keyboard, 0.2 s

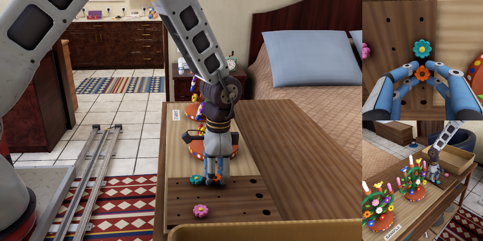R 88 469 636, 0 100 0, -4 0 100, 11, tips 19 -14 145, 18 13 145, -18 14 145, -18 -14 146. Base. Camera 512, 0 42 91, 100 1 0

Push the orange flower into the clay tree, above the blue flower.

> r2 x11 thumb 0 3 -1 index 0 -2 -1 middle 0 -3 -1 ring 0 3 -2
